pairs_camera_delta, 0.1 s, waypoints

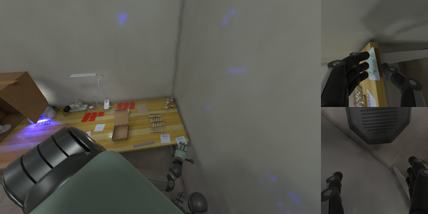R 163 586 623, 0 73 69, -80 -41 43, 126, tips 0 -75 145, 23 74 147, 0 74 147, -23 74 147. L 176 315 843, 38 -28 88, -16 92 35, 22, tips 0 21 145, 23 -19 147, 0 -19 147, -23 -19 147. Camera 1573, 0 -73 -69

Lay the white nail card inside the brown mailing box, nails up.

R: position x=+0 y=+0 z=+1 | L: position x=-1 y=+2 z=+15 rotation rx=+5.6 ry=+1.6 rz=-1.8 grip=+1 thumb thumb_x=+0 thumb_y=+1 thumb_z=+0 index index_x=+0 index_y=+0 index_z=+0 middle middle_x=+0 middle_y=+0 middle_z=+0 ring ring_x=+0 ring_y=+0 ring_z=+0
